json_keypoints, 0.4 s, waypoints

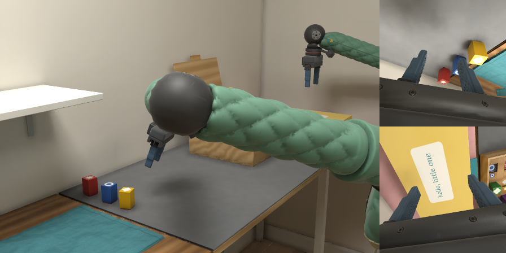R 606 -568 263, 0 0 -100, 0 100 0, 84. L 757 317 123, 35 12 -93, -32 95 0, 54. Base. Camera -120 1277 564, 59 -77 -25, -80 -60 -1
{"right": {"points": [605.2, -568.0, 382.8, 605.6, -620.0, 262.8, 605.7, -516.0, 262.8]}, "left": {"points": [714.4, 302.7, 234.8, 744.8, 352.0, 123.3, 768.7, 281.9, 123.4]}, "base": [0.0, 0.0, 0.000]}

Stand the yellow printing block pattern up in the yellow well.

{"right": {"points": [605.2, -568.1, 383.1, 605.5, -620.1, 263.1, 605.7, -516.1, 263.1]}, "left": {"points": [713.2, 403.0, 203.1, 741.2, 453.8, 91.7, 768.6, 385.0, 91.8]}}
